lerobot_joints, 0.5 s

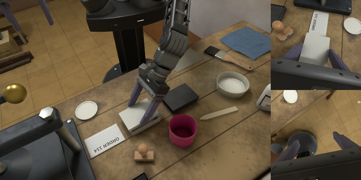R joints -74 10 -92 97 -9 77 -16, 431 -366 280, 0 0 -100, 0 -100 0, 110. L joints -5 73 11 44 1 47 -69, 743 -56 53, 26 -53 -81, -94 -33 -9, 84. Torso joints 537. Camera 1120 -68 601, -66 3 -75, 16 98 -10
{"right_j1.pos": -73.8, "right_j2.pos": 10.0, "right_j3.pos": -92.3, "right_j4.pos": 97.1, "right_j5.pos": -9.3, "right_j6.pos": 77.0, "right_j7.pos": -16.4, "right_grip.pos": 100, "left_j1.pos": -5.1, "left_j2.pos": 72.9, "left_j3.pos": 11.2, "left_j4.pos": 43.7, "left_j5.pos": 0.5, "left_j6.pos": 46.8, "left_j7.pos": -68.8, "left_grip.pos": 76, "t1.pos": 536.5}

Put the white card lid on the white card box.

{"right_j1.pos": -73.5, "right_j2.pos": 10.0, "right_j3.pos": -92.1, "right_j4.pos": 97.1, "right_j5.pos": -9.3, "right_j6.pos": 77.1, "right_j7.pos": -16.4, "right_grip.pos": 100, "left_j1.pos": -4.0, "left_j2.pos": 74.2, "left_j3.pos": 11.8, "left_j4.pos": 42.0, "left_j5.pos": 0.8, "left_j6.pos": 47.2, "left_j7.pos": -70.3, "left_grip.pos": 74, "t1.pos": 536.5}
